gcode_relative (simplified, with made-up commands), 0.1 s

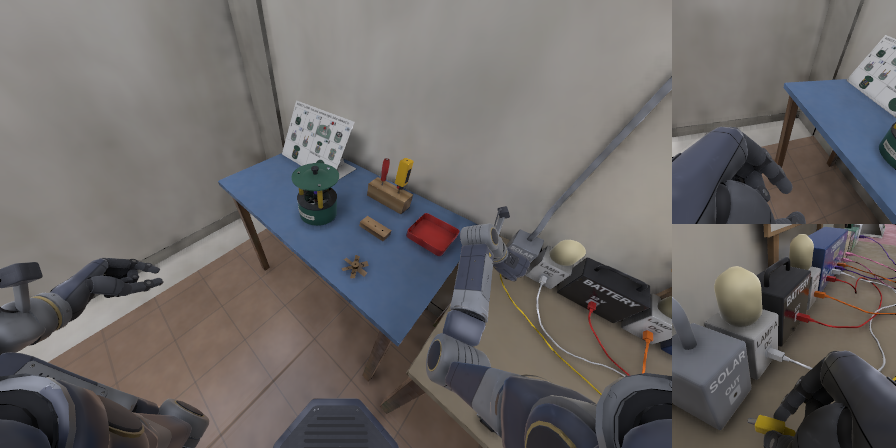R 517 -529 79, 45 -33 -83, -59 -81 0, 2, tips 16 35 125, 16 58 125, 7 45 63, -10 43 57, -22 42 51. L 360 381 261, 45 -56 -69, -78 -62 0, 9, tips 16 -30 124, 16 -64 126, 7 -43 74, -10 -40 66, -22 -39 60. Base. Head 0 46. Camera 112 0 672, 70 0 -72, 0 -100 0

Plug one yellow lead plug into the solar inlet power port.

T1 G91 G1 X2.1 Y-6.6 Z-5.7 A-0.1 B-0.1 C-2.6 S0.0
T2 G91 G1 X0.0 Y0.0 Z0.0 A0.0 B0.0 C0.0 S9.0
